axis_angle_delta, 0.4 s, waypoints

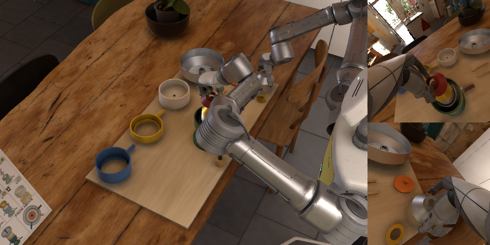R 374 -645 77, -1 0 -100, 43 -91 0, 98, tips 9 -5 134, 25 107 137, 7 110 135, -11 44 71. L 541 -282 249, -2 -8 -100, -97 25 0, 12, tips 16 -31 122, 18 -69 123, 7 -48 68, -11 -46 60. Base. Camera 314 924 1396, 18 -67 -72, -97 -25 -1

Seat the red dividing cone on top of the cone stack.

right position: 0.0 0.0 -1.5; rotation: -0.59 -0.76 -0.26 0.2; gripper: 9.0; thumb: 0.1 0.5 0.0; index: 0.1 0.1 -0.1; middle: 0.0 -0.5 0.0; ring: 0.0 0.0 0.1
left position: 0.0 0.0 -2.7; rotation: -0.97 0.19 -0.17 2.3; gripper: 0.0; thumb: 0.1 -1.4 -0.4; index: 0.2 1.3 -0.5; middle: 0.0 0.1 0.0; ring: 0.0 0.0 0.0
base: 0.0 0.0 0.0
